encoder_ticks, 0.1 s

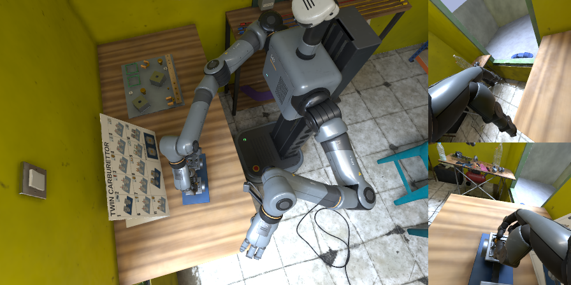R joints 84 -4 -55 44 88 -65 -1, 563 267 113, -34 6 -94, 42 90 -10, 0, tips 17 35 108, 25 55 109, 6 43 69, -13 41 61. L joints -15 71 34 130 51 -103 65, 423 509 238, 1 0 -100, -64 -77 0, 96, tips 17 13 122, 29 -106 123, 6 -107 125, -18 -107 121. Torso joints 606. Base. Camera 523 502 1064, -8 -38 -92, -96 29 -3
3007,2001,1417,2544,3044,1309,2031,0,17,35,108,25,55,109,6,43,69,-13,41,61,1879,2855,2439,3526,2626,874,2783,96,17,13,122,29,-106,123,6,-107,125,-18,-107,121,606,0,0,2048

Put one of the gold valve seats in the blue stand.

3016,1992,1424,2517,3049,1306,2015,0,18,38,106,25,52,108,6,43,70,-13,41,61,1879,2856,2438,3526,2626,874,2784,96,17,13,122,29,-106,123,6,-107,125,-18,-107,121,606,0,0,2048
